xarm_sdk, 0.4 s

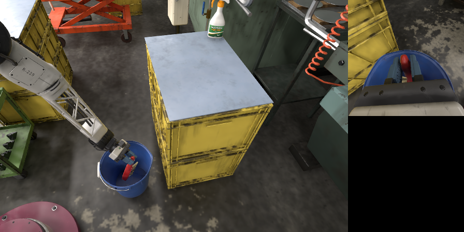R 611 264 342, 67 -53 -52, -56 -82 11, 22. Camera 686 -252 1268, 16 62 -77, 97 -22 2
arm.set_servo_cartesian([611.1, 263.9, 342.1, 167.6, -58.1, -23.5])
arm.set_gripper_position(197)

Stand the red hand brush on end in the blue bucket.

arm.set_servo_cartesian([620.0, 260.6, 327.9, 167.8, -57.7, -23.7])
arm.set_gripper_position(0)
